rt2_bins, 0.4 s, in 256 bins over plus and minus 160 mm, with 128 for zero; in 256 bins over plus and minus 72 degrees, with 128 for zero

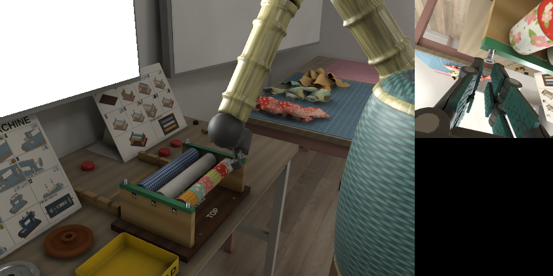R 512 -44 917, 24 -81 -53, 96 28 0, 14. Base. Camera 19 851 1394, 52 -75 -41, -81 -58 4

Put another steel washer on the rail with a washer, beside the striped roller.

0 128 128 123 128 128 128 227 128 128 128
